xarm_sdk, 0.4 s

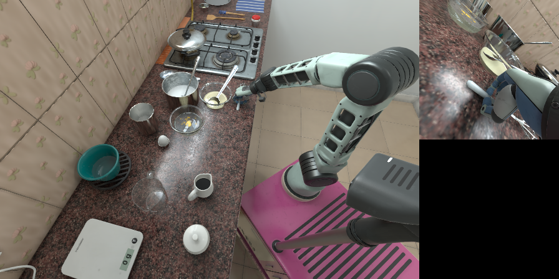R 734 19 3, 9 7 -99, 70 70 12, 1, tips 14 28 89, 16 46 92, 5 36 56, -8 33 51, -18 33 46. Camera 219 500 742, 46 -27 -85, -52 -86 -1
arm.set_servo_cartesian([734.4, 18.5, 2.7, 173.3, 0.8, 134.8])
arm.set_gripper_position(5)
arm.move_thumb(14.4, 28.0, 89.5)
arm.move_index(16.2, 45.8, 91.6)
arm.move_middle(5.3, 36.5, 56.4)
arm.move_ring(-7.8, 33.4, 50.6)
arm.move_little(-17.5, 32.9, 45.6)

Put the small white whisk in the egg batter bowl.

arm.set_servo_cartesian([731.3, 15.0, 37.0, 173.2, 0.9, 134.8])
arm.set_gripper_position(0)
arm.move_thumb(15.3, 32.9, 88.6)
arm.move_index(16.5, 41.0, 89.1)
arm.move_middle(5.3, 37.6, 54.2)
arm.move_ring(-8.5, 34.5, 48.7)
arm.move_little(-17.7, 33.9, 44.4)
